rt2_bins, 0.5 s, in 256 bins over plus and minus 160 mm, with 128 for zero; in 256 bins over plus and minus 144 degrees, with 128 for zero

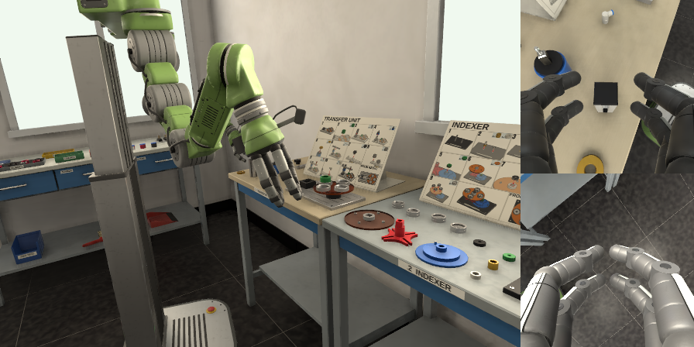R 315 -697 248, 29 -22 -93, -36 -93 10, 4, tips 18 -10 147, 18 10 147, -18 10 147, -18 -10 147. L 431 342 106, 44 -56 -71, -78 -62 0, 56, tips 18 36 147, 18 -36 146, -18 -36 146, -18 36 146. Base. Camera 153 -1280 455, 19 95 -26, 97 -21 -8

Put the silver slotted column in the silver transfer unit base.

0 128 128 128 128 128 128 247 128 128 128 128 128 128 128 128 128 128 128 128 131 126 102 128 128 128 143 128 128 128 128 128 128 128 128 128 128 128 128 128 128 128
